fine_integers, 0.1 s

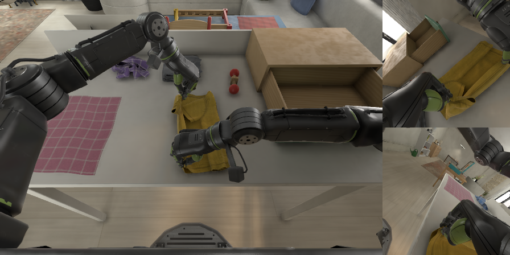R 317 26 899, 0 21 -98, 8 97 21, 0, tips 13 38 123, 21 46 124, 4 48 126, -13 47 122, -28 49 110. L 542 27 950, 0 17 -99, 2 99 17, 0, tips 13 -48 123, 23 -51 126, 3 -46 124, -13 -47 122, -27 -49 109. Base. Head 0 54. Camera 97 0 1375, 59 0 -81, 0 -100 0
31717,2618,89874,-1207,-31171,-3304,0,1340,3758,12269,2089,4619,12426,391,4835,12568,-1277,4718,12195,-2795,4907,10966,54198,2723,95034,-286,-31291,-2661,0,1330,-4756,12268,2264,-5133,12602,333,-4586,12380,-1265,-4679,12186,-2713,-4896,10921,0,0,0,-5,9415

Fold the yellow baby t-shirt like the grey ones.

31712,1931,90056,-1202,-31058,-4006,0,2148,7721,9959,1809,2313,11154,528,3522,11787,-1274,4749,12190,-2786,4904,10966,54224,418,95176,-42,-31300,-3229,0,2143,-8543,9655,1746,-2329,11093,515,-3580,11747,-1265,-4673,12186,-2752,-4973,10919,8,14,1,0,9411
